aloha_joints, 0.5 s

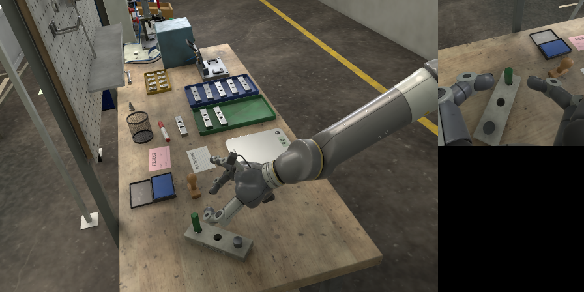R joints 112 63 60 112 -6 -10 35, 485 -540 1036, 79 -32 -53, -38 -92 -1, 48, tips 0 -37 158, 30 125 157, 0 34 160, -30 125 157. Torso joints 856. Camera 537 44 1669, -13 -78 -62, -97 24 -10
[1.957, 1.094, 1.046, 1.960, -0.105, -0.171, 0.611, 0.32, 0.000, -0.037, 0.158, 0.030, 0.125, 0.157, 0.000, 0.034, 0.160, -0.030, 0.125, 0.157, 0.856]

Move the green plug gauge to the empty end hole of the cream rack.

[1.957, 0.978, 0.980, 2.007, -0.654, -0.203, 1.244, 0.32, 0.000, -0.037, 0.158, 0.030, 0.124, 0.157, 0.000, 0.035, 0.160, -0.030, 0.125, 0.157, 0.857]
